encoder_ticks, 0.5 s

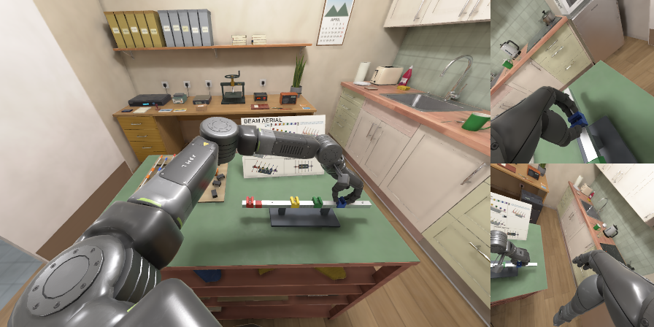R joints 131 28 -72 80 -92 109 -128, 445 -131 519, 0 0 -100, 100 0 0, 96, tips 15 -12 123, 21 106 124, 4 106 125, -13 107 122, -28 104 102. L joints 96 25 -103 76 100 -43 -5, 579 29 98, 0 0 -100, -58 81 0, 22, tips 15 -29 124, 24 -66 125, 6 -66 125, -10 -43 56, -22 -42 51. Torso joints 308. Base. Head 38 36. Camera 77 54 553, 62 50 -61, 62 -79 -2
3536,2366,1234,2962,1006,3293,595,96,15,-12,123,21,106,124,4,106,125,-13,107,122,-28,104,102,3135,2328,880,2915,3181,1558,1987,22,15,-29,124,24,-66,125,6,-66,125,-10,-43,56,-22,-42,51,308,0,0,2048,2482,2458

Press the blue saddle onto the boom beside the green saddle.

3536,2365,1234,2961,1005,3292,595,96,15,-12,123,21,106,124,4,106,125,-13,107,122,-28,104,102,3127,2327,878,2913,3176,1564,1987,6,20,-69,106,21,-46,118,5,-45,116,-10,-43,56,-22,-42,51,308,0,0,2048,2481,2458
